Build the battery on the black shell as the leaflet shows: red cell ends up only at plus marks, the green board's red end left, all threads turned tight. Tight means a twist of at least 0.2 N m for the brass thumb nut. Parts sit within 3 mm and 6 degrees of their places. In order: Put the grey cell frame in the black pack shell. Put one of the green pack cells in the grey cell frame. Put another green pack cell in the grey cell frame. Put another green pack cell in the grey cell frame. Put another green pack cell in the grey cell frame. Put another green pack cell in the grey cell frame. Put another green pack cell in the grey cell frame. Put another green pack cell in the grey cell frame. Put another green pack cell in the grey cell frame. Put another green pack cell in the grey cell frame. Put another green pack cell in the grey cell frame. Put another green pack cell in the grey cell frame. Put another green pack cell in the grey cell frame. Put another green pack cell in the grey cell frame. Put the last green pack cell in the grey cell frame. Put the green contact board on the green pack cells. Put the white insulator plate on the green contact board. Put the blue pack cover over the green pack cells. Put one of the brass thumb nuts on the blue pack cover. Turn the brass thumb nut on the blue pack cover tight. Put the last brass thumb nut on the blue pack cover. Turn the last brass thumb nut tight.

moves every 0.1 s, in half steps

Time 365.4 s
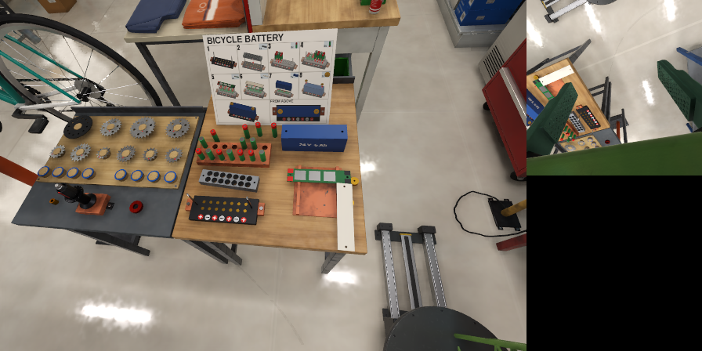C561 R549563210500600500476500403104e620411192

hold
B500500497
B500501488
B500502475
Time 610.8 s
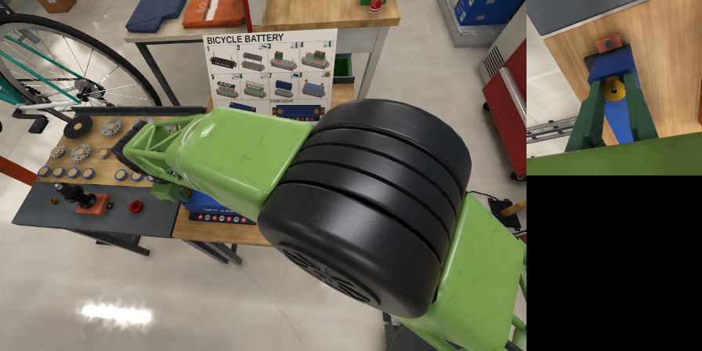C561 R426663321500600499516501599024e514549267

hold
R500500500500498500510
hold
hold
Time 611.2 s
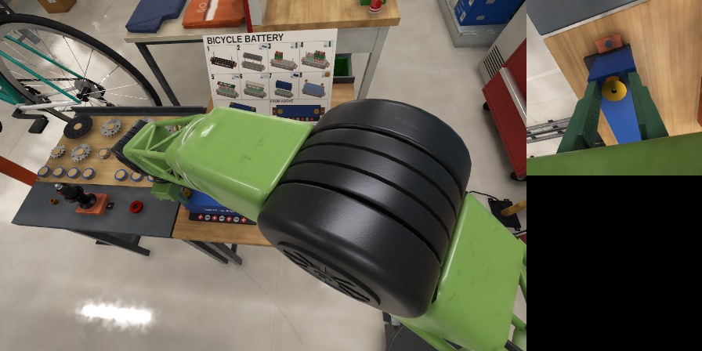C561 R426663321501600499515501599034e514549267

hold
hold
R500500500500478500500
R500500500500446500500
R500500500500424500500
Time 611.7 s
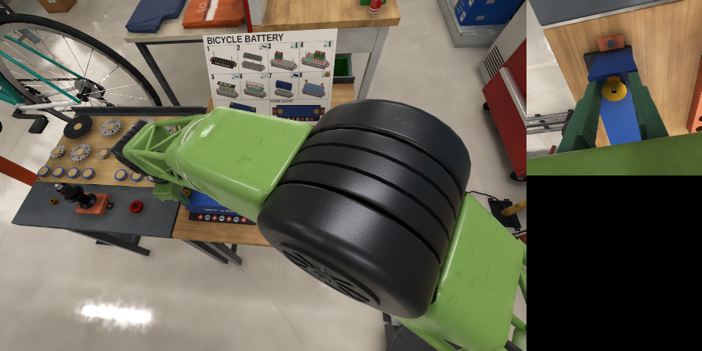C561 R426663321501600500497500600034e513549267

R500500500500418500500
R500500500500418500500
R500500500500420500500
R500500500499420502500
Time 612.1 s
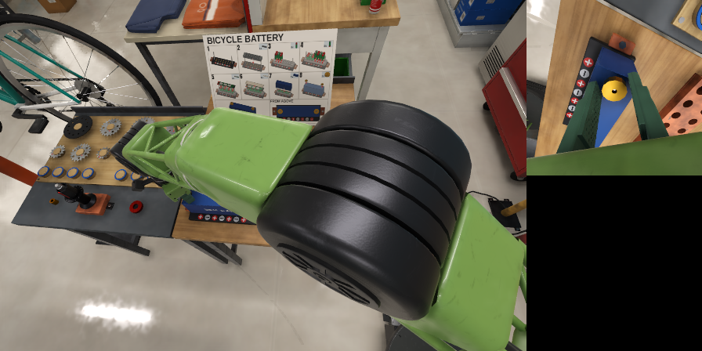C561 R426663321501600500440500580034e513548266

R500500500499420502500
R500500500500420500500
R500500500500420500500
R500500500500420500500
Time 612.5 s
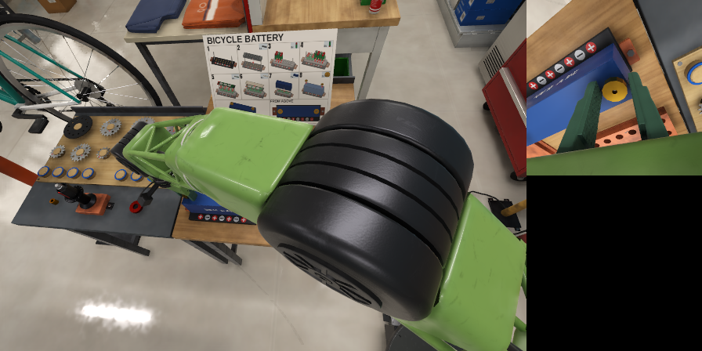C561 R426663321500600500408500539034e514548266

R499500502500420500500
R498500499500418500500
R500500500500418500500
R500498500500420500500
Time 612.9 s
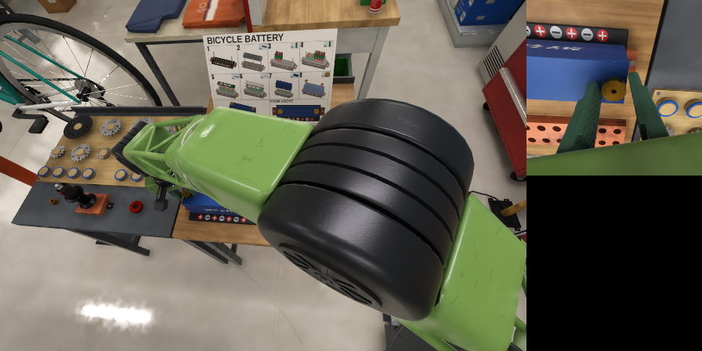C561 R426663321500600500404500472034e514548266

R500500500498420499500
R500500500498420499500
R500500500500420500500
R500500500500420500500
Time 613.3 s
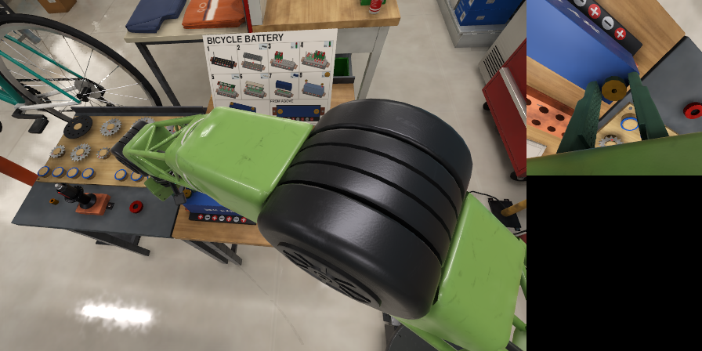C561 R426663321500600500437500422034e514548266

R500500500500420500500
R500502500500420500500
R500500500500420500500
R500500500500420500500
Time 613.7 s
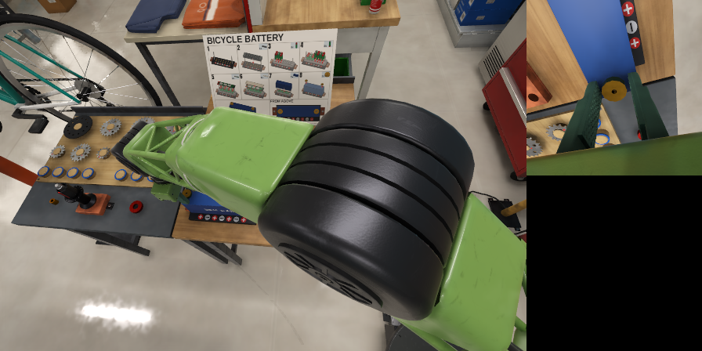C561 R426663321500600500484500401034e514548266

R500500500500420500500
R500500500500420500500
R500500500500418500500
R500500500500418500500
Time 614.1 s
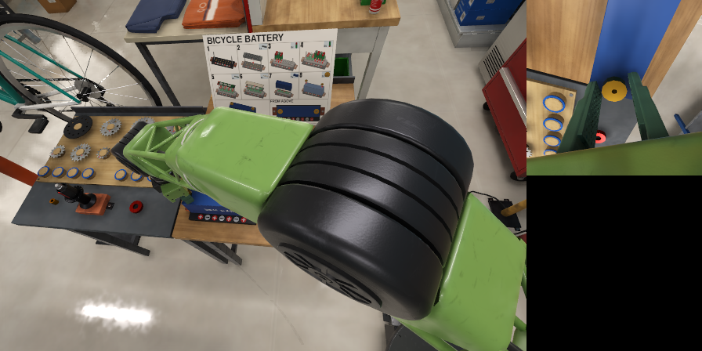C561 R426663321500600500543500410034e514548266

R500500500500420500500
R500500500498420499500
R500500500498420499500
R500500500500420500500
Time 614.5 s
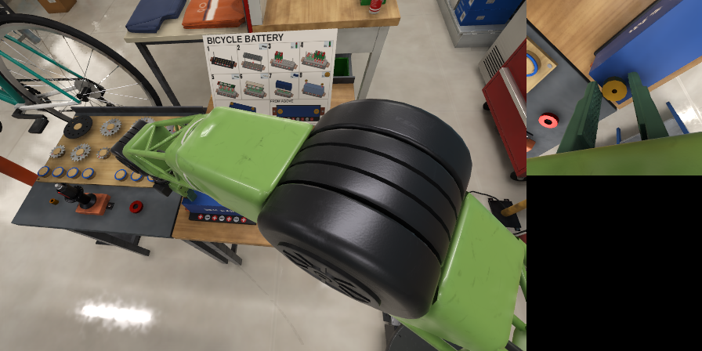C561 R426663322500600500590499457034e514549267

R500500500499420502500
R500500500499420502500
R500500500500420500500
R501500498500420500500
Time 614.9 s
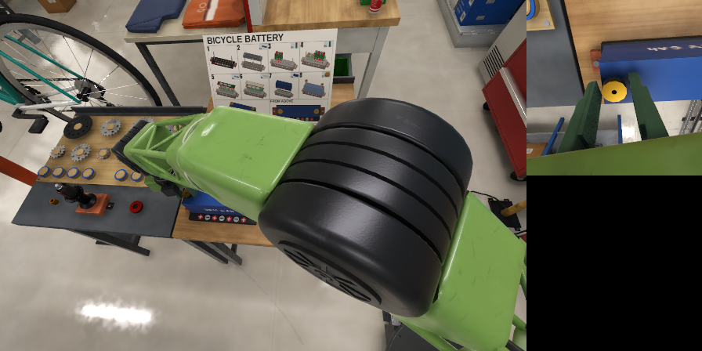C561 R426663322500600499599500516034e514548267

R500500500500420500500
R500500500500432500500
R500500500500462500500
R500500500
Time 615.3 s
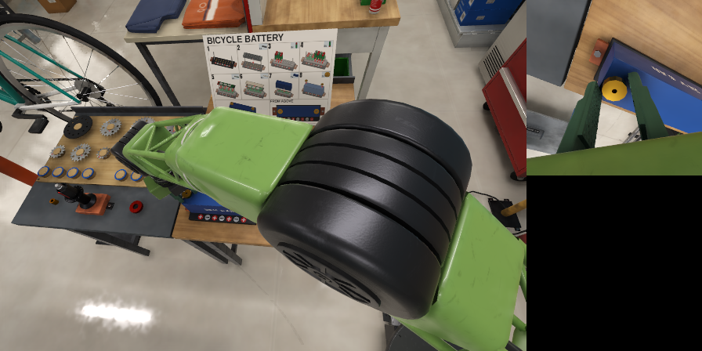C561 R426663321500600500582500558034e514548267

hold
R500500500500500500479
hold
R500500500
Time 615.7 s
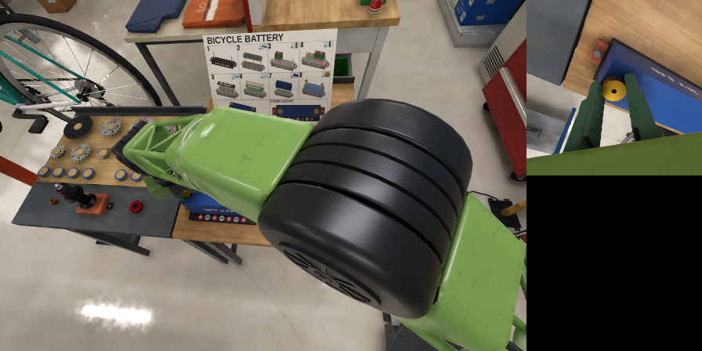C561 R426663321500600500581500559025e514548267

hold
hold
hold
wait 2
R500500500500534500500
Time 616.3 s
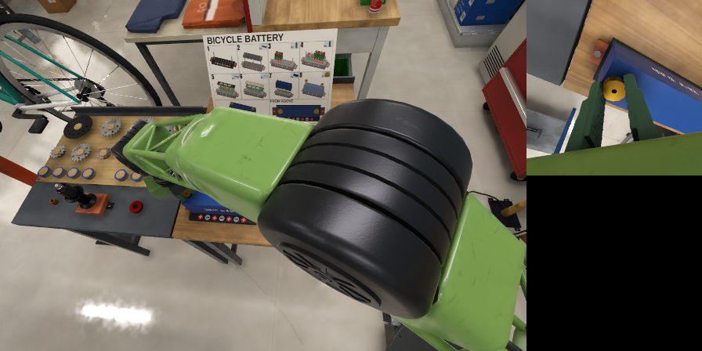C561 R426663321500600500581500559024e514548267

R500500500500568500500
R500500500500580500500
R500500500500580500500
R500500500500580500500
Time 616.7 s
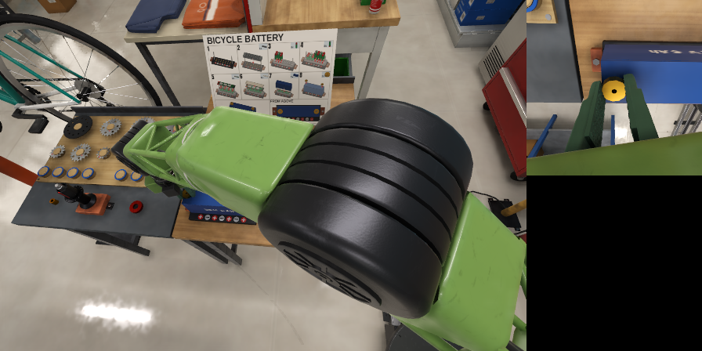C561 R426663321500600499600500509024e514548267

R500500500500582500500
R500500500500582500500
R500500500501580498500
R500500500501580498500
